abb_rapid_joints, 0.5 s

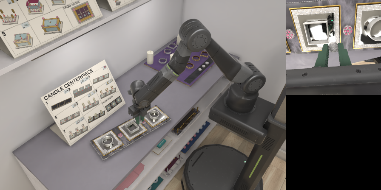R joints -54 56 80 0 44 67, 429 400 83, 0 -1 -100, -21 -98 1, 20. Torso joints 537. Base. Camera -157 1075 1107, 47 -56 -68, -77 -64 -1
MoveAbsJ [-54.3,55.6,80.5,-0.4,44.4,66.8], vmax, fine, tool0;
g_MoveTo 19.9;
Set_torso [536.6];
Set_base [0.0,0.0,0.0];

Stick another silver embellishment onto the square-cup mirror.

MoveAbsJ [-58.9,61.9,67.6,0.2,50.5,72.7], vmax, fine, tool0;
g_MoveTo 10.0;
Set_base [0.0,0.1,0.0];
